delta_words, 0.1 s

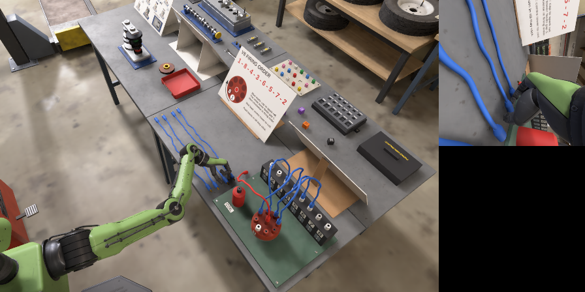R 29 1278 731, 38 72 -58, 84 -1 55, 14, tips 15 26 125, 15 66 125, 6 44 74, -10 41 66. Base. Camera 2113, 0 81 58, 100 0 0

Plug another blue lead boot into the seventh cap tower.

R right 1 down 3 tipaway 0 close 7t500507499i501497500m499500500r500500499
